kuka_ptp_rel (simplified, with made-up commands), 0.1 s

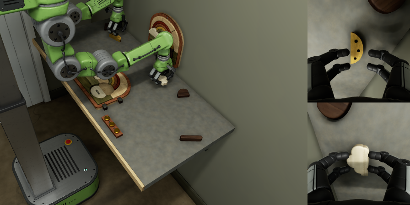R joints 3 4 53 46 140 120 -45, 587 -222 40, 10 0 -99, -99 -2 -10, 38, tips 18 -27 131, 18 27 130, -18 28 130, -18 -28 131. L joints 7 24 31 48 134 128 -32, 610 261 42, 0 0 -100, 93 36 0, 38, tips 18 27 131, 18 -27 131, -18 -27 131, -18 27 131. Torso joints 761. Base. Camera -167 -1005 984, 47 51 -72, 80 -59 10

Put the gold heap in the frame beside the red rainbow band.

R: PTP_REL {A1 -2.06, A2 -5.21, A3 2.82, A4 3.61, A5 -1.37, A6 1.93, A7 0.84}
R: GRIP(23.7)
L: GRIP(38.4)
